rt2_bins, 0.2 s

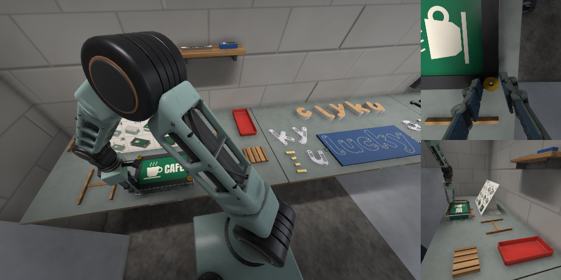R 283 427 85, -1 0 -100, -97 -26 1, 33. Base. Head -8 50. Camera -4 124 690, 63 -9 -77, -15 -99 0

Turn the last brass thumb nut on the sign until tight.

0 128 128 131 128 128 128 182 128 128 128 128 128
